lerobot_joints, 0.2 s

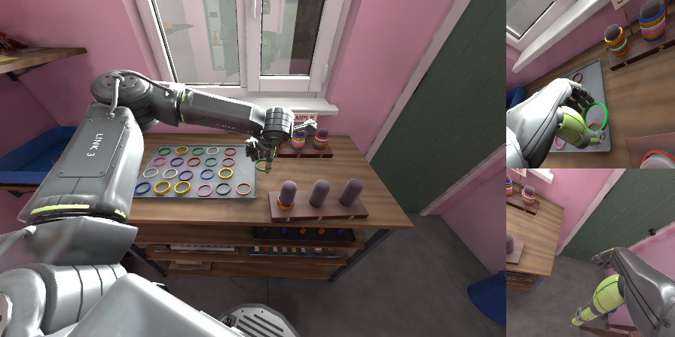R joints 116 69 -71 96 87 -98 26, 450 -385 354, 0 0 -100, 100 0 0, 96, tips 15 -12 123, 21 106 124, 4 106 125, -13 107 122, -28 104 102. L joints 110 33 -109 106 -110 92 -67, 511 168 131, -1 0 -100, -76 -65 0, 52, tips 16 -12 124, 21 -80 125, 4 -80 125, -12 -74 121, -28 -90 109. Torso joints 316. Base. Head 23 43. Camera 98 31 510, 67 28 -68, 39 -92 0
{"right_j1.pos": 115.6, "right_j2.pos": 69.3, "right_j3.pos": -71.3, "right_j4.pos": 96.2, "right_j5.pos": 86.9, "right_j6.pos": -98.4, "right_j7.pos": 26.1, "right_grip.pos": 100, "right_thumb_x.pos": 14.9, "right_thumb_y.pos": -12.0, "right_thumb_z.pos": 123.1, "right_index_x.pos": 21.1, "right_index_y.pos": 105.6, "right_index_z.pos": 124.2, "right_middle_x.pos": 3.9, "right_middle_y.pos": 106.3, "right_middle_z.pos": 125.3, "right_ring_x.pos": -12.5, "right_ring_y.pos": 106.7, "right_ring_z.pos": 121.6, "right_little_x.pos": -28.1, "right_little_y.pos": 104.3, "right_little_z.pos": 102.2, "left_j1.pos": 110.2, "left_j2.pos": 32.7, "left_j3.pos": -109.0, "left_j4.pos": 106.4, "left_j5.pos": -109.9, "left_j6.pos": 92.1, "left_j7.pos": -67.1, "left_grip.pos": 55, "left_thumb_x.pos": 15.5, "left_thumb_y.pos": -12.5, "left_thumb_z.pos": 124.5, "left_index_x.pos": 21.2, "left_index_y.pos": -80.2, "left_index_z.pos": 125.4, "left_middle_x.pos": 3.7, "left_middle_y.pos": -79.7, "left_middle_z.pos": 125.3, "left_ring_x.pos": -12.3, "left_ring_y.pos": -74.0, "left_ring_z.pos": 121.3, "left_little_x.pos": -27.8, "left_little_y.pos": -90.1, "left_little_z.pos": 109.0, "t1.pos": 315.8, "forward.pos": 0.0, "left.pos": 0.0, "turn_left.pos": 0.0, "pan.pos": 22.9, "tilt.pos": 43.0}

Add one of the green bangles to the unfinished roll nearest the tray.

{"right_j1.pos": 115.6, "right_j2.pos": 69.3, "right_j3.pos": -71.3, "right_j4.pos": 96.3, "right_j5.pos": 86.9, "right_j6.pos": -98.4, "right_j7.pos": 26.1, "right_grip.pos": 100, "right_thumb_x.pos": 14.9, "right_thumb_y.pos": -12.0, "right_thumb_z.pos": 123.1, "right_index_x.pos": 21.1, "right_index_y.pos": 105.6, "right_index_z.pos": 124.3, "right_middle_x.pos": 3.9, "right_middle_y.pos": 106.3, "right_middle_z.pos": 125.3, "right_ring_x.pos": -12.6, "right_ring_y.pos": 106.7, "right_ring_z.pos": 121.6, "right_little_x.pos": -28.2, "right_little_y.pos": 104.3, "right_little_z.pos": 102.2, "left_j1.pos": 110.8, "left_j2.pos": 26.2, "left_j3.pos": -106.0, "left_j4.pos": 108.4, "left_j5.pos": -105.7, "left_j6.pos": 96.9, "left_j7.pos": -60.3, "left_grip.pos": 39, "left_thumb_x.pos": 16.2, "left_thumb_y.pos": -23.8, "left_thumb_z.pos": 123.5, "left_index_x.pos": 21.0, "left_index_y.pos": -73.1, "left_index_z.pos": 124.6, "left_middle_x.pos": 3.8, "left_middle_y.pos": -74.8, "left_middle_z.pos": 124.5, "left_ring_x.pos": -12.3, "left_ring_y.pos": -73.9, "left_ring_z.pos": 121.3, "left_little_x.pos": -27.7, "left_little_y.pos": -90.2, "left_little_z.pos": 109.0, "t1.pos": 315.8, "forward.pos": 0.0, "left.pos": 0.1, "turn_left.pos": 0.0, "pan.pos": 22.8, "tilt.pos": 43.0}
